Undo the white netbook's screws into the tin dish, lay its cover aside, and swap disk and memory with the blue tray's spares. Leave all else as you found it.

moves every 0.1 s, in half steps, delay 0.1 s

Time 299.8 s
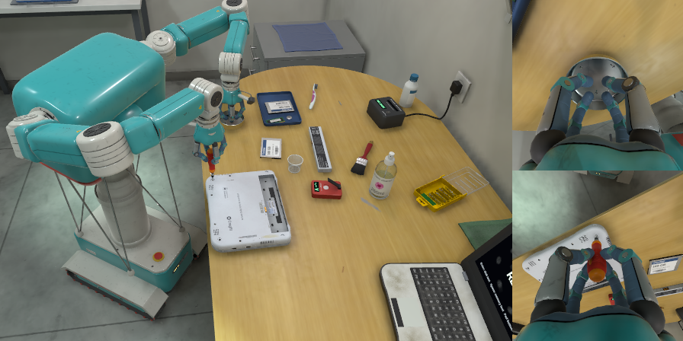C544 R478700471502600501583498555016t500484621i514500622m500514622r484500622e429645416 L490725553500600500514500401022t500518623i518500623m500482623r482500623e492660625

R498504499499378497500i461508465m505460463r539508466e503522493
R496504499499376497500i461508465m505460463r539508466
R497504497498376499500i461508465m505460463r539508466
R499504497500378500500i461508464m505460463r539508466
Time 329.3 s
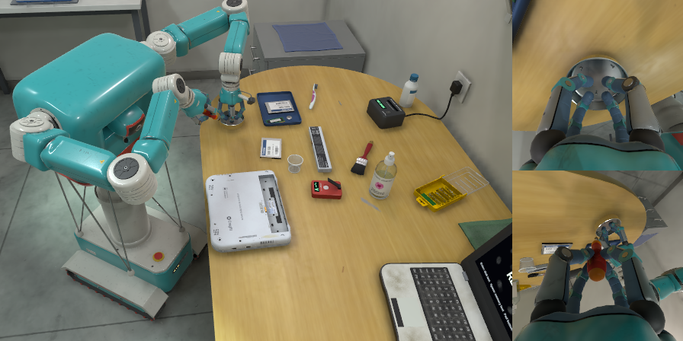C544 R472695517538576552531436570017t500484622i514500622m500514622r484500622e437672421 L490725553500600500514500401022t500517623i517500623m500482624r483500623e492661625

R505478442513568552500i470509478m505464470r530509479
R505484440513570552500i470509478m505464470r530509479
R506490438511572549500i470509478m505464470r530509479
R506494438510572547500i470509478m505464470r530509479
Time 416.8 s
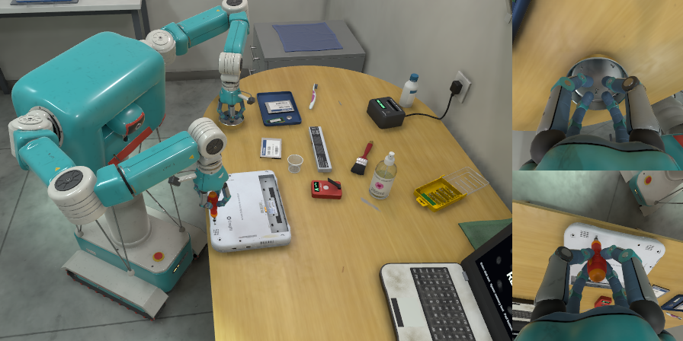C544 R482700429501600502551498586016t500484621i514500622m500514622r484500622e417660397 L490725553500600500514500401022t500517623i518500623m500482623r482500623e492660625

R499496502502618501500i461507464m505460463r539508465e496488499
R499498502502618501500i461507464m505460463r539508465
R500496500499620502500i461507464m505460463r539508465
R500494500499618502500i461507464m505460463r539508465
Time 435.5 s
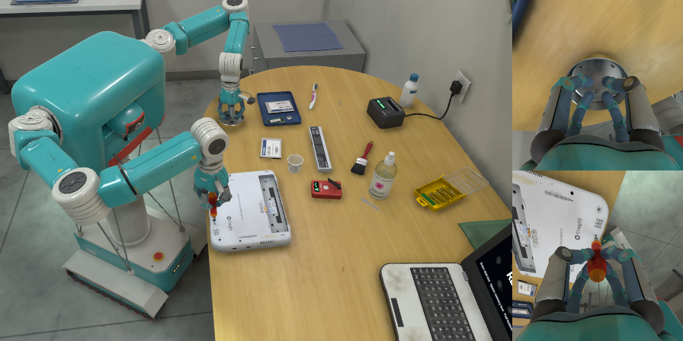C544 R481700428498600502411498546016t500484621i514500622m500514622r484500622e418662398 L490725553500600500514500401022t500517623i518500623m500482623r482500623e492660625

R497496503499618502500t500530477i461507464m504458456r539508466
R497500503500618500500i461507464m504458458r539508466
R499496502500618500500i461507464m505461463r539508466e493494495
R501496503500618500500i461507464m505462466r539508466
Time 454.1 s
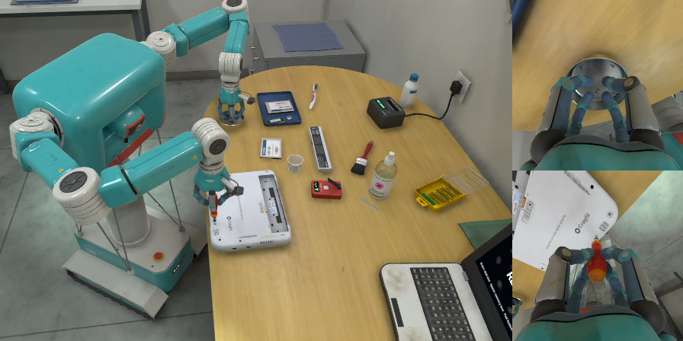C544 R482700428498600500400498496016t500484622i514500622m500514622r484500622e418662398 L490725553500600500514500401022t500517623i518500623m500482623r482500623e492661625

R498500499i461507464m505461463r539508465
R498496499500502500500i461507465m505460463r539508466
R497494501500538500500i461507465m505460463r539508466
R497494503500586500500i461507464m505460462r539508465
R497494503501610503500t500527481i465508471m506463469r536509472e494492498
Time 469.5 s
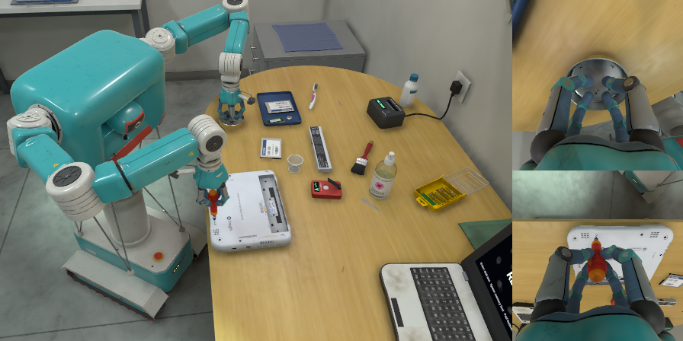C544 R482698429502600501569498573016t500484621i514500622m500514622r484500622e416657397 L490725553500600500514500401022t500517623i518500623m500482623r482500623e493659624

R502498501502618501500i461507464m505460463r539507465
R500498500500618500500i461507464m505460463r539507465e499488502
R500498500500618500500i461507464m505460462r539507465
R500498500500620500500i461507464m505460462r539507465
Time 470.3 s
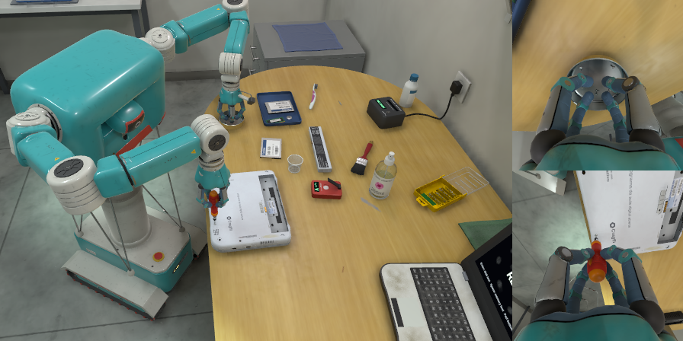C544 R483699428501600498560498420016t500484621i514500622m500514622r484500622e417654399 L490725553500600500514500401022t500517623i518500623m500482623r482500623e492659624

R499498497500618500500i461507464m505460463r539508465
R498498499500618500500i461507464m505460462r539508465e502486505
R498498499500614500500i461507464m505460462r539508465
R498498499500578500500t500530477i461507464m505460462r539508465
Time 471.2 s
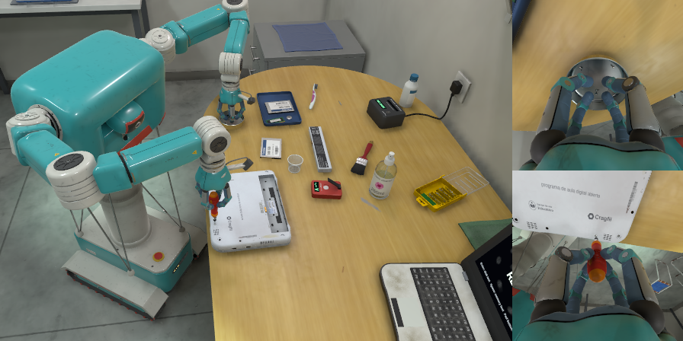C544 R483699428499600498454498411017t500484622i514500622m500515622r484500622e417651400 L490725553500600500514500401022t500517623i518500623m500482623r482500623e492659624

R499500502i470509478m506464470r530510479
R499504502i470509478m506465470r530510479
R499506502500498500500i470509478m506465471r530510479
R497504501500462500500t500524484i468508476m505463468r532509477
R499506502500414500500t500527481i465508471m505461463r536508472
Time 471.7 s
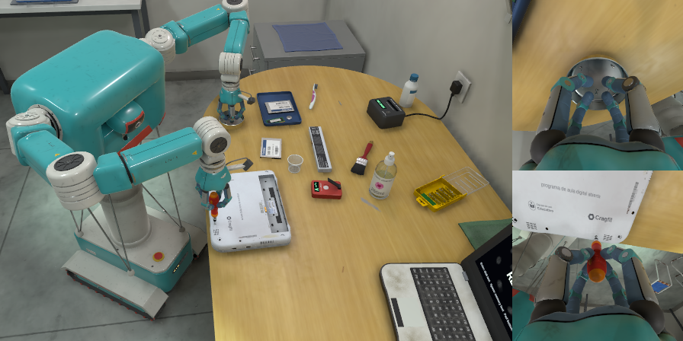C544 R483700428499600498454498411017t500484622i514500622m500514622r484500622e417652399 L490725553500600500514500401022t500517623i518500623m500482623r482500623e492659624

R499504502500388500500t500529478i462507467m504459459r538508468
R499504504500380500500t500530476i461507464m504459459r540507465e501508498
R497504503500380500500i461507464m505460463r540507465
R497504501500380500500i461507464m505461465r540507465
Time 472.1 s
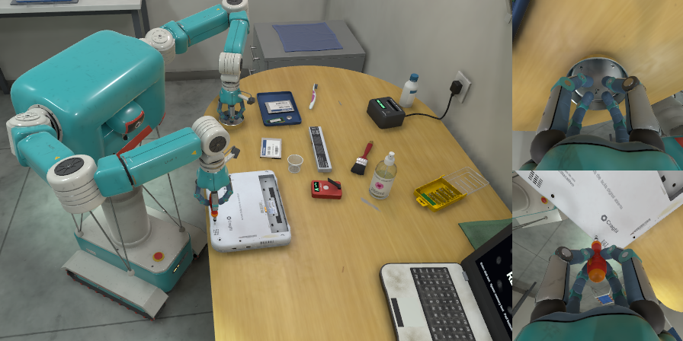C544 R483700428500600498525498403016t500484622i514500622m500514622r484500622e417653399 L490725553500600500514500401022t500517623i518500623m500482623r482500623e492659624

R497504501500380500500i461507464m505461464r539507465
R497504503500380500500i461507464m505460463r539507465e498510495
R497504503500380500500i461507464m505460463r539507465
R496504500500380500500i461507464m505461463r539507465
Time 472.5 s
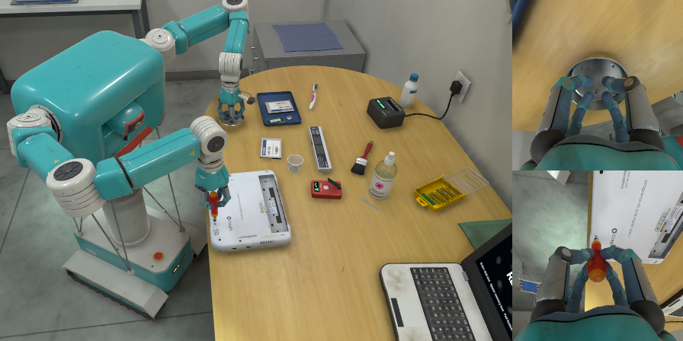C544 R483700429502600499590498456016t500485621i514500622m500514622r484500622e417655398 L490725553500600500514500401022t500517623i518500623m500482623r482500623e492659624

R496504500500378500500i461507464m505461464r539507465
R496504500500380500500i461507465m505461464r539507466e499506497
R496504500500382500500i461507464m505461463r539507465
R496504499500380500500i461507464m505460463r539507465
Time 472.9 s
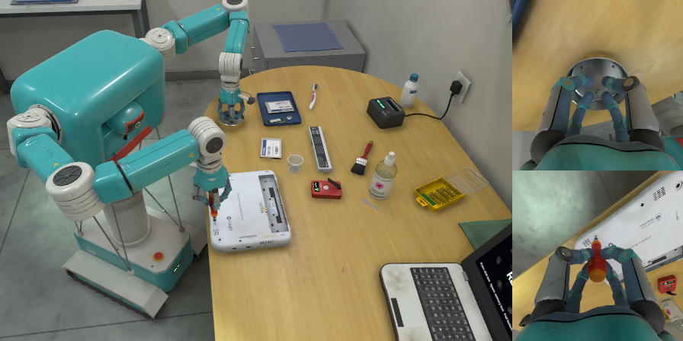C544 R482700429502600501591498541016t500485621i514500622m500514622r484500622e416657397 L490725553500600500514500401022t500517623i518500623m500482623r482500623e492658624

R496504499500380500500t500530477i461507464m505460463r539508465
R498504499500380500500i461507464m505461464r539508465
R498504499500380500500i461507464m505461463r539508465
R497504497500380500500i461507464m505460463r539508465e504504501
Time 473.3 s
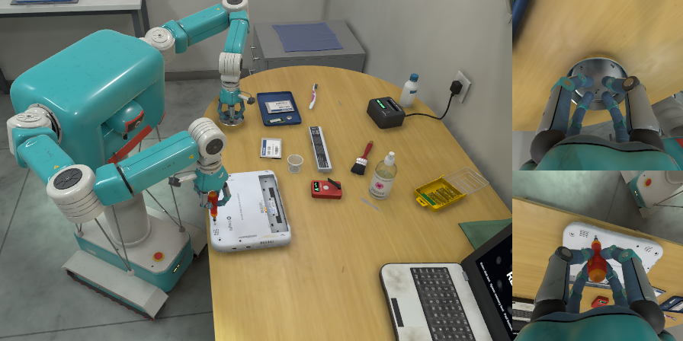C544 R482700429501600502527498596016t500485621i514500622m500514622r484500622e417659397 L490725553500600500514500401022t500517623i518500623m500482623r482500623e492658624

R499504497500380500500i461507464m505460463r539508465
R499504497500380500500i461507464m505461463r539508465
R498504499500380500500i461507464m505461464r539508465
R498504499501380498500i461507464m505461463r539508465
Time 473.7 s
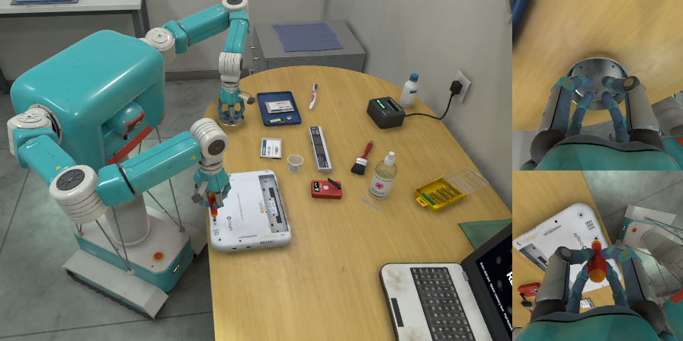C544 R482700428499600502444498583016t500485621i514500622m500514622r484500622e417660398 L490725553500600500514500401022t500517623i518500623m500482623r482500623e492659624

R501504498501382498500i461507464m505460463r539508465e504506501
R501504498500384500500i461507464m505460463r539508465
R500504500500418500500i461507464m505461463r539508465
R499504502500464500500i461507464m505461464r539508465
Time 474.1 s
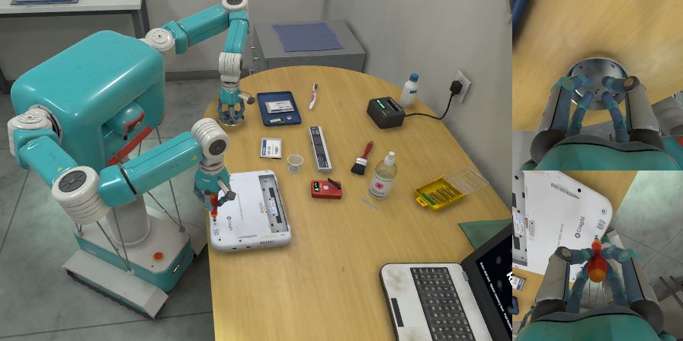C544 R482700428498600501401498512016t500485621i514500622m500514622r484500622e418661398 L490725553500600500514500401022t500517623i518500623m500482623r482500623e492659624

Ri461507464m505461463r539508465
Ri461507464m505461463r539508465
Ri461507464m505461463r539508465
R498502499i461507464m505461463r539508465
R498498499i461507464m505461463r539508465
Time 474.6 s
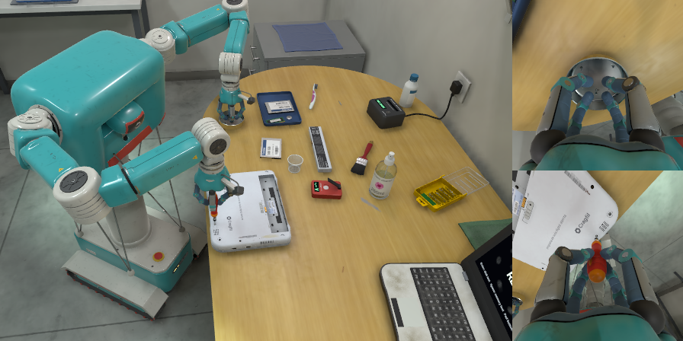C544 R482700428498600500400498496016t500485621i514500622m500514622r484500622e418661398 L490725553500600500514500401022t500517623i518500623m500482623r482500623e492659624

R497496501i461507464m505460463r539508465
R499492502t500529479i462508466m505461465r538508467
R499488502t500524484i468509475m506467474r533510476
R497486501t500523485i470509478m506469476r530510479
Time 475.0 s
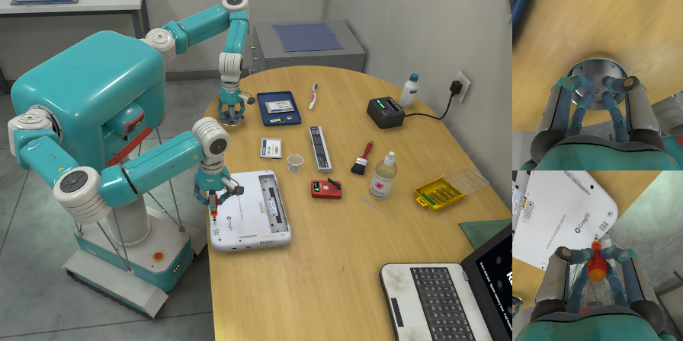C544 R482699428498600500400498496016t500484621i514500622m500514622r484500622e418661398 L490725553500600500514500401022t500517623i518500623m500482623r482500623e492659624

R497484501i470509478m506465472r530510479
R498484499i470509478m506464470r530510479
R500488500t500523485i470509478m506464470r530510479
Ri470509478m506465470r530510479
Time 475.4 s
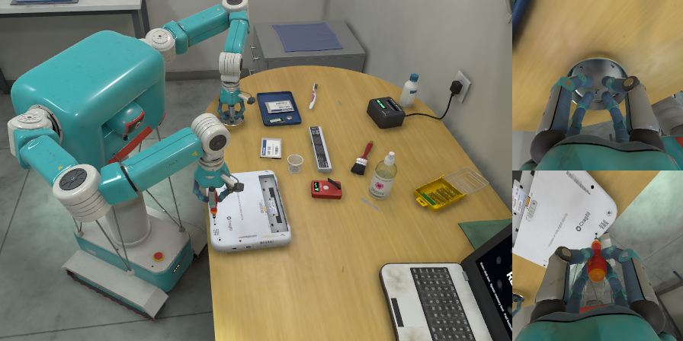C544 R482697428498600500400498496017t500484622i514500622m500514622r484500622e419660399 L490725553500600500514500401022t500517623i518500623m500482623r482500623e492659624

Ri470509478m506465471r530510479
R497496501i470509478m506465471r530510479
Ri470509478m506465471r530510479
R497492501i470509478m506465471r530510479
R499484502i470509478m506465471r530510479
R497476518503506497500i470509478m506465471r530510479
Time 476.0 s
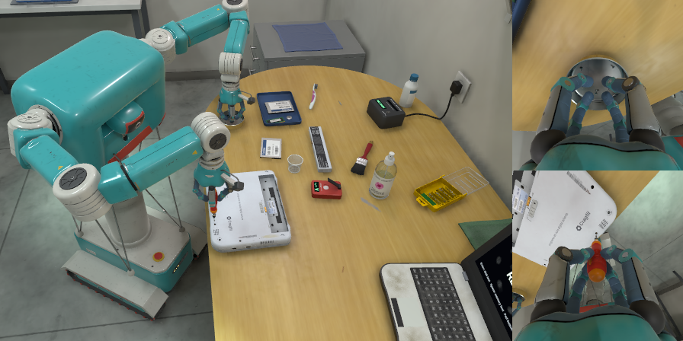C544 R482696428498600500400498496017t500484622i514500622m500514622r484500622e419660399 L490725553500600500514500401022t500517623i518500623m500482623r482500623e492659624

R494470538507516494500i470509478m506465471r530510479
R491478565512528492500i470509478m506465471r530510479e501488503
R488488589519536490500i470509478m506465471r530510479
R487496602523542489500i470509478m506465471r530510479
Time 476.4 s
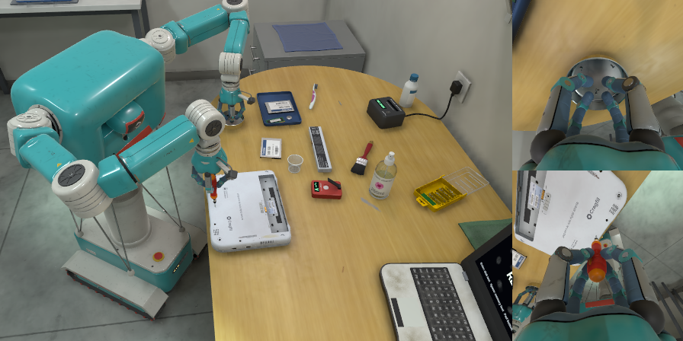C544 R481691438503600507401502511017t500484622i514500622m500514622r484500622e419657399 L490725553500600500514500401022t500517623i518500623m500482623r482500623e492659624

R487498602525544490500i470509478m506465471r530510479
R487498602524542492500i470509478m506465471r530510479
R487496602526542495500i470509478m506465471r530510479
R488496605527542495500i470509478m506465471r530510479
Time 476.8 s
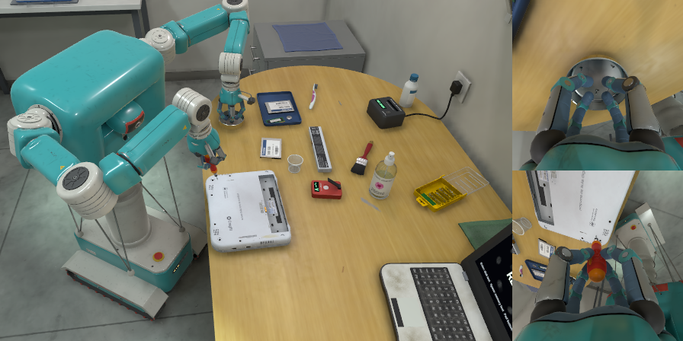C544 R478692461514597522409504541017t500484622i514500622m500514622r484500622e420660400 L490725553500600500514500401022t500517623i518500623m500482623r482500623e492659624

R487498602529540496500i470509478m506465471r530510479e516506515
R487498602530540499500i470509478m506465471r530510479
R487496602530540499500i470509477m506464470r531509478
R490498601532538501500i470509478m506465471r530510479
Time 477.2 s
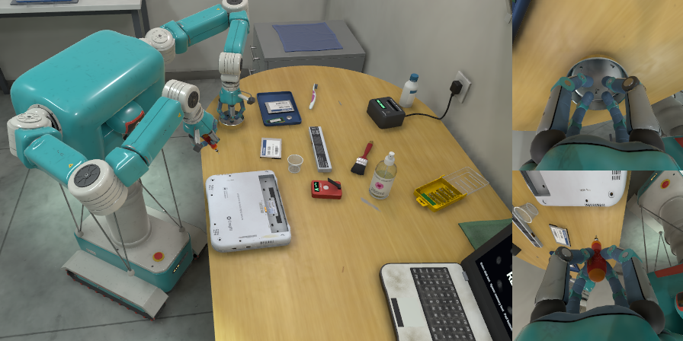C544 R476691483525590536426494566017t500484622i514500622m500514622r484500622e424661404 L490725553500600500514500401022t500517623i518500623m500482623r482500623e492659624

R489500603533538502500i470509478m506465471r530510479
R488504600535536504500i470509478m506465471r530510479
R488510600537536505500i470509478m506465471r530510479
R489522596538536508500i470509478m506465471r530510479
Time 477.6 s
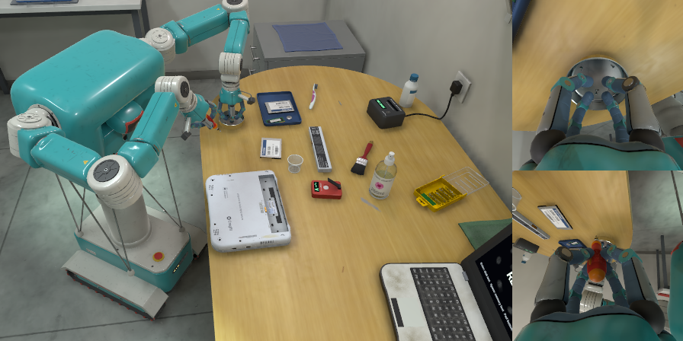C544 R473692506534580549446474580017t500484622i514500622m500514622r484500622e431665412 L490725553500600500514500401022t500517623i518500623m500482623r482500623e492659624

R489532596538534508500i470509478m506465471r530510479
R495536588534528506500i470509478m506465471r530510479
R502540575528522506500i470509478m506465471r530510479
R510538559518514504500i470509478m506465471r530510479
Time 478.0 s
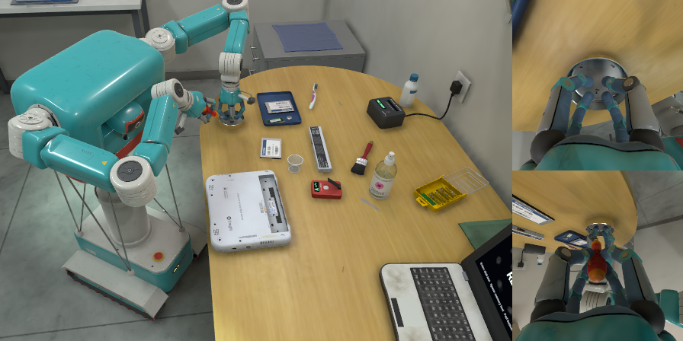C544 R472700526542568559466451580017t500484622i514500622m500514622r484500622e437675422 L490725553500600500514500401022t500517623i518500623m500482623r482500623e492659624

R517536545508506501500i470509478m506465471r530510479
R520532531i470509478m506465471r530510479
R520528527500502500500i470509478m506465471r530510479
R517522523i470509478m506465471r530510479
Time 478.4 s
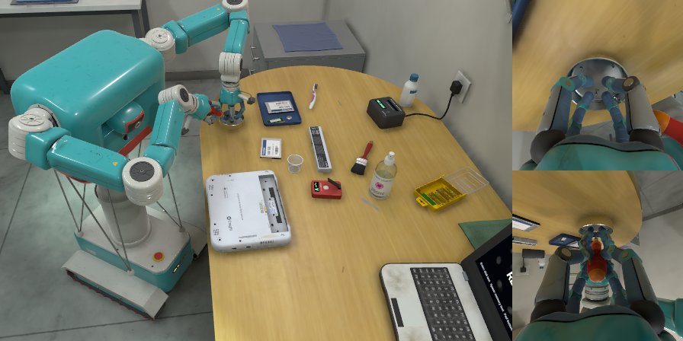C544 R475708535544566561471446579017t500484622i514500622m500514622r484500622e439684431 L490725553500600500514500401022t500517623i518500623m500482623r482500623e492659624

R514518520500500500500i470509478m506465471r530510479
R511516515i470509478m506465471r530510479
R510514514i470509478m506465471r530510479
R507508511i470509478m506465471r530510479
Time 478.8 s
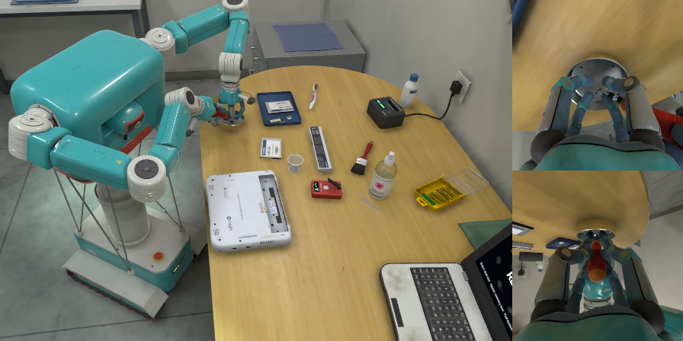C544 R478712539544566561471446579017t500484622i514500622m500514622r484500622e440686436 L490725553500600500514500401022t500517623i518500623m500482623r482500623e492659624

Ri470509478m506465471r530510479
Ri470509478m506465471r530510479
Ri470509478m506465471r530510479
Ri470509478m506465471r530510479 Lt500497500i497500500m500502500r503500500
Ri470509478m506465471r530510479 Lt500495500i495500500m500505500r505500500
Ri470509478m506465471r530510479 Lt500495500i495500500r505500500
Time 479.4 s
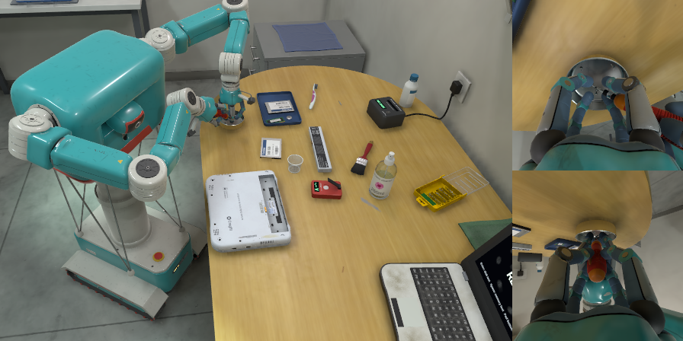C544 R479713540544566561471446579017t500484622i514500622m500514622r484500622e441687437 L490725553500600500514500401021t500517623i517500623m500483623r483500623e492659624

Ri470509478m506465471r530510479 Lt500495500i495500500m500505500r506500500
Ri470509478m506465471r530510479 Lt500495500i494500500m500505500r506500500
Ri470509478m506465471r530510479 Lt500499500i494500500m500505500r506500500
Ri470509478m506465471r530510479 Li494500500m500505500
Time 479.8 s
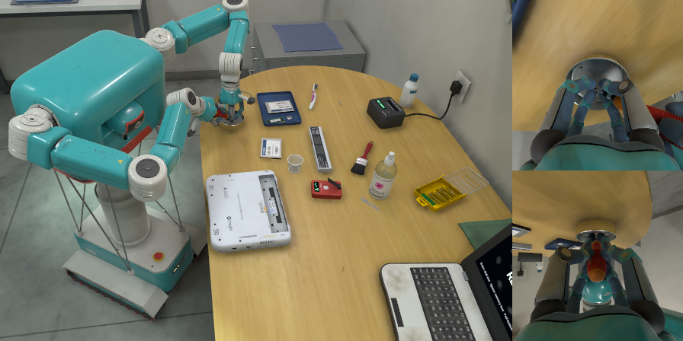C544 R479713540544566561471446579017t500484622i514500622m500514622r484500622e441687437 L490725553500600500514500401010t500511624i512500624m500488623r489500624e492659624

Ri470509478m506465471r530510479 Lt500501499i494500499m500506499r501500499
Ri470509478m506465471r530510479 Li498500499m500506499
Ri470509478m506465471r530510479 Lt500497499i497500498m500502499r505500498
Ri470509478m506465471r530510479
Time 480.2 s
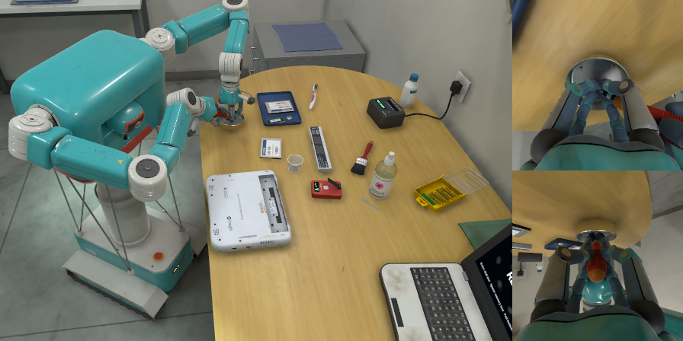C544 R479713540544566561471446579017t500484622i514500622m500514622r484500622e441687437 L490725553500600500514500401007t500512623i507500624m500492624r490500624e492659624

Ri470509478m506465471r530510479
Ri470509478m506465471r530510479 Lt500498499
Ri470509478m506465471r530510479
Ri470509478m506465471r530510479
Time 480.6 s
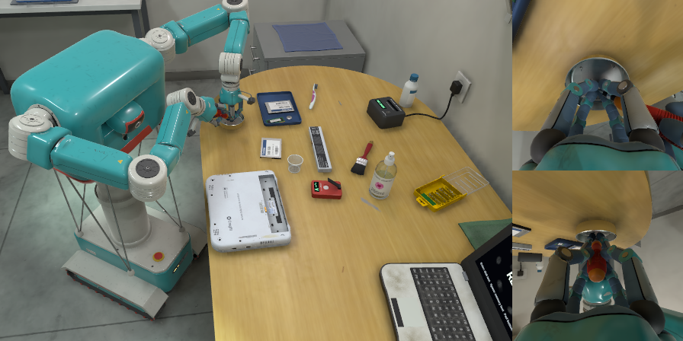C544 R479713540544566561471446579017t500484622i514500622m500514622r484500622e441687437 L490725553500600500514500401006t500511623i507500623m500492623r491500624e492659624

Ri470509478m506465471r530510479
Ri470509478m506465471r530510479
Ri470509478m506465471r530510479
Ri470509478m506465471r530510479
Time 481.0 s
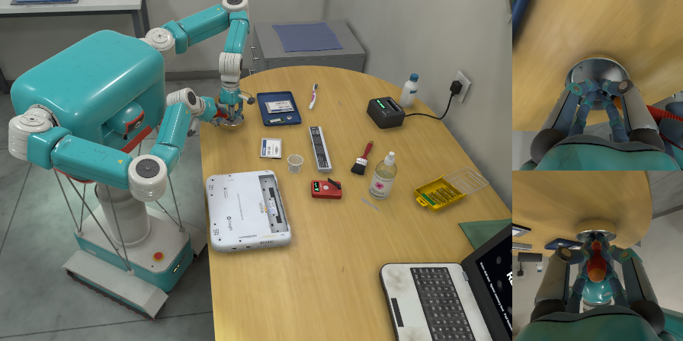C544 R479713540544566561471446579017t500484622i514500622m500514622r484500622e441687437 L490725553500600500514500401006t500511623i507500623m500492623r491500624e492659624

Ri470509478m506465471r530510479
Ri470509478m506465471r530510479
R496496499i470509478m506465471r530510479
R495494496i470509478m506465471r530510479
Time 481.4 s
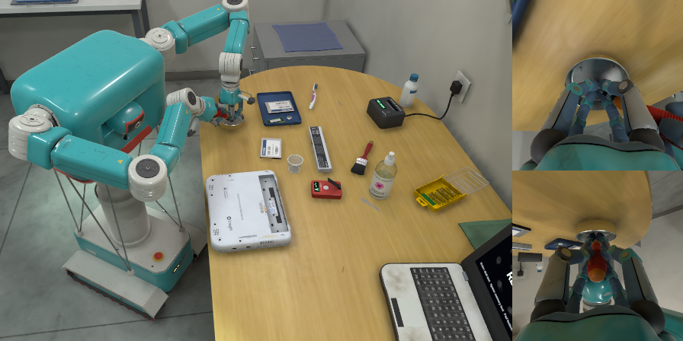C544 R479713540544566561471446579017t500484622i514500622m500514622r484500622e441687437 L490725553500600500514500401006t500511623i507500623m500492623r491500624e492659624

R496490494i470509478m506465471r530510479
R494490493i470509478m506465471r530510479
R494490493i470509478m506465471r530510479
R494488493i470509478m506465471r530510479 Lm500501499r503500498
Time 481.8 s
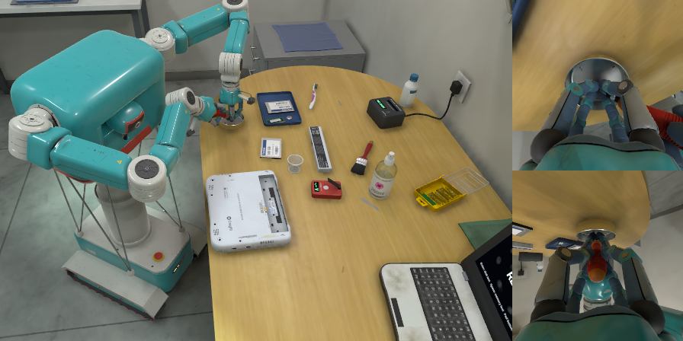C544 R478712539544566561471446579017t500484622i514500622m500514622r484500622e440687436 L490725553500600500514500401005t500510623i506500623m500492623r492500624e492659624

R492488493i470509478m506465471r530510479 Lt500502500i503500500m500497500r499500499
R490486492i470509478m506465471r530510479 Lt500506500i509500500m500493499r493500499
R490486492i470509478m506465471r530510479 Lt500507500i511500500m500491500r490500500
R492488493i470509478m506465471r530510479
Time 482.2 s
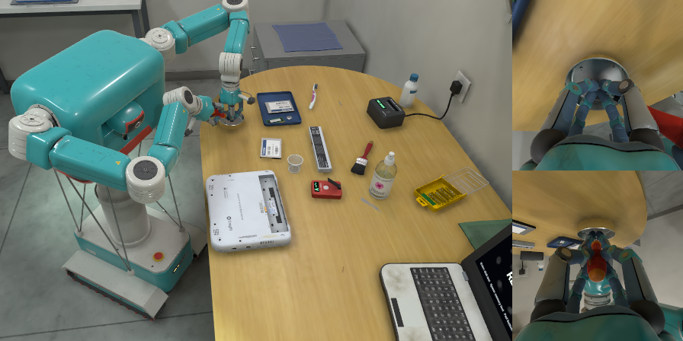C544 R477710537544566561471446579017t500484622i514500622m500514622r484500622e440686434 L490725553500600500514500401010t500512623i509500623m500490623r491500623e492659624

Ri470509478m506465471r530510479
R498496499i470509478m506465471r530510479
Ri470509478m506465471r530510479
Ri470509478m506465471r530510479
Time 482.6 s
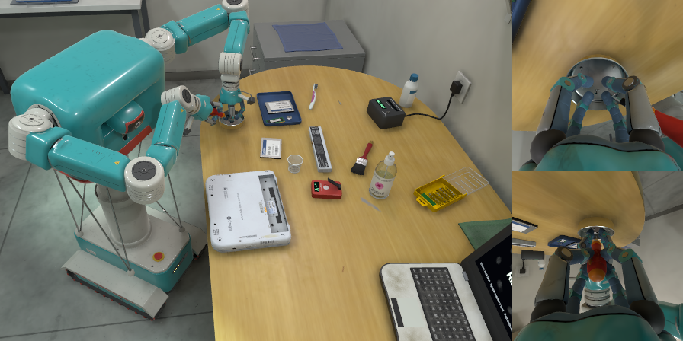C544 R476709536544566561471446579017t500484622i514500622m500514622r484500622e440685433 L490725553500600500514500401022t500517623i518500623m500482623r483500623e492659624

R498496499i470509478m506465471r530510479
R493490495i470509478m506465471r530510479
R488480487i470509478m506465471r530510479
R480470473502502501500i470509478m506465471r530510479
R478462457505510510500i470509478m506465471r530510479
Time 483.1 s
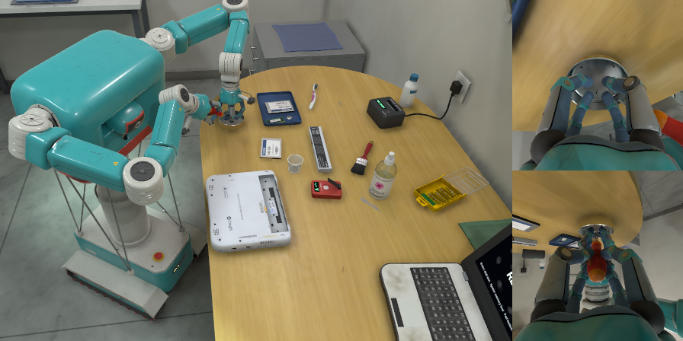C544 R475706534544566561471446579017t500484622i514500622m500514622r484500622e440684431 L490725553500600500514500401022t500517623i518500623m500482623r482500623e492659624

R483456436510528529500i470509478m506465471r530510479
R493456423517544547500i470509478m506465471r530510479
R502462415521556557500i470509478m506465471r530510479
R508468415522564560500i469509478m506464471r531509479
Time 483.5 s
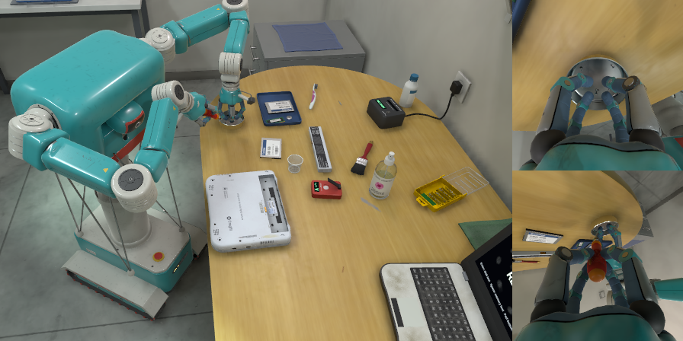C544 R472698519541571557506436576017t500484622i514500622m500514622r484500622e436681422 L490725553500600500514500401022t500517623i518500623m500482623r482500623e492659624

R510470416519568558500i470509478m506465471r530510479
R510474416518568556500i470509478m506465471r530510479e481478465
R508480415516570553500i470509478m506465471r530510479
R509486414514572552500i470509478m506465471r530510479
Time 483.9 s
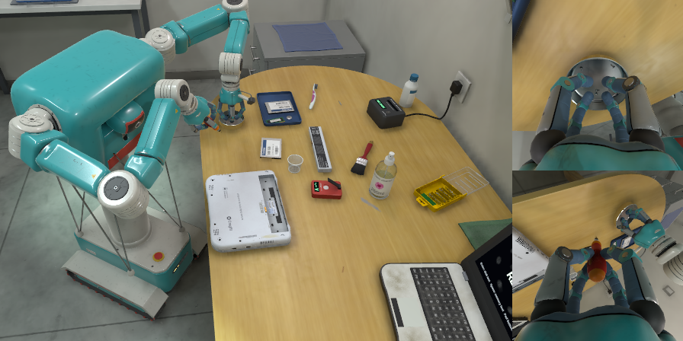C544 R475693501535581547566443548017t500484622i514500622m500514622r484500622e432678414 L490725553500600500514500401022t500517623i518500623m500482623r482500623e492659624

R509490414515574551500i470509478m506465471r530510479
R511496414512576547500i470509478m506465471r530510479
R510498412510578547500i470509478m506465471r530510479
R510496412509580544500i470509478m506465471r530509479
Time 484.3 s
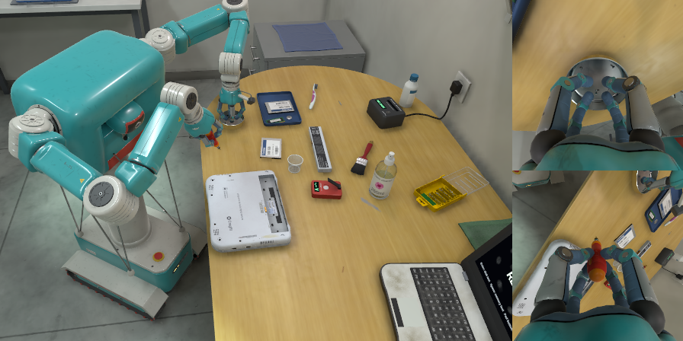C544 R478692481527589537596472496017t500484622i514500622m500514622r484500622e427675407 L490725553500600500514500401022t500517623i518500623m500482623r482500623e492659624

R509496414506582541500i470509478m506465471r530509479
R509496414503584537500i470509478m506465471r530509479
R509498414502584535500i470509478m506465471r530509479
R512498412500584534500i470509478m506465471r530509479
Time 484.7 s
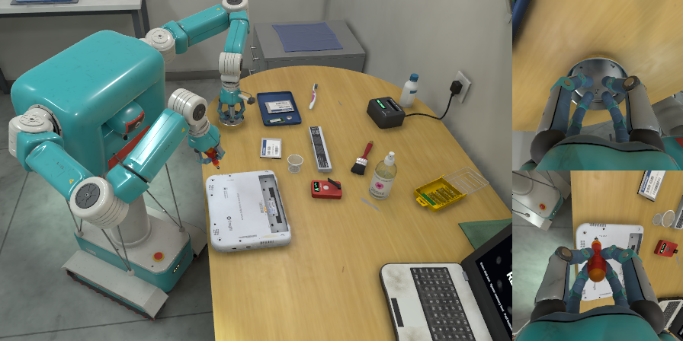C544 R480691462519595526580501439017t500484622i514500622m500514622r484500622e423672402 L490725553500600500514500401022t500517623i518500623m500482623r482500623e492659624

R510498412499586532500i470509478m506465471r530509479
R510496412498586529500i470509478m506465471r530509479e485464488
R510496412495588526500i470509478m506465471r530509479e485452490
R511496414492588522500i470509478m506465471r530509479e491462496
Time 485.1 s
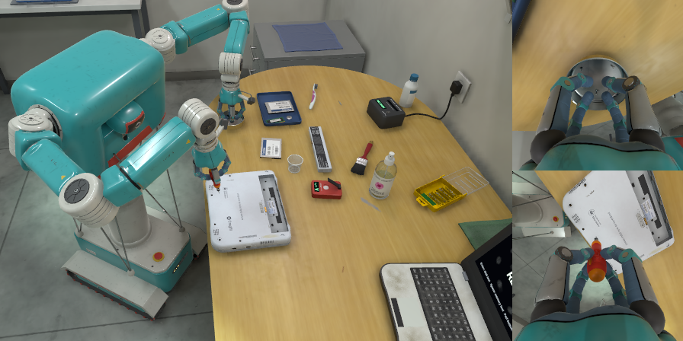C544 R483692442510598515526512404017t500484622i514500622m500514622r484500622e420666399 L490725553500600500514500401022t500517623i518500623m500482623r482500623e492659624

R511498414490588520500i470509478m506465471r530509479e494460500
R509500414489588519500i470509478m506465471r530509479e495464502 Le500504500
R509504414487588517500i470509478m506465472r530509479e500476504
R509516431488574510500i470509478m506465472r530509479
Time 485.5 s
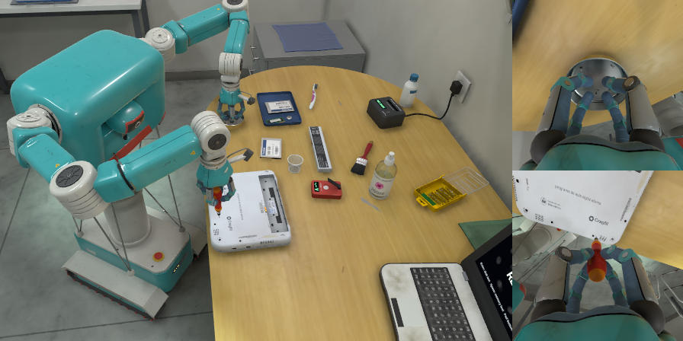C544 R485692423501600503460504408017t500484622i514500622m500514622r484500622e418658399 L490725553500600500514500401022t500517623i518500623m500482623r482500623e493659624

R504534461492542505500i470509478m506465471r530509479
R500540487i469509477m506465471r531509478
R498524499i470509478m506465472r530509479
Ri470509478m506465472r530509479
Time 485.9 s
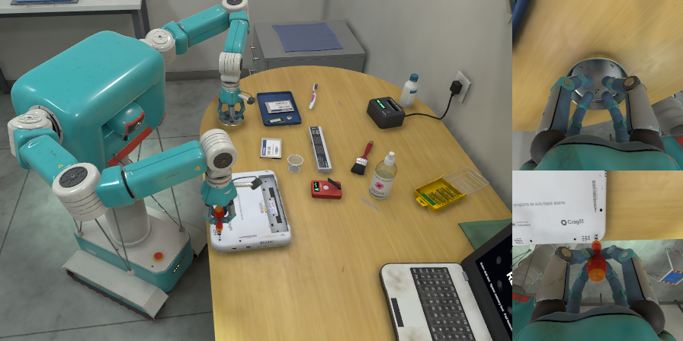C544 R487699415498600499437498422017t500484622i514500622m500514622r484500622e419659399 L490725553500600500514500401022t500517623i518500623m500482623r482500623e492659625

Ri470509478m506465472r530509479
Ri470509478m506465472r530509479
R498498499i470509478m506465472r530509479
R496502499i470509478m506465472r530509479
R496506500500498500500i470509478m506465472r530509479
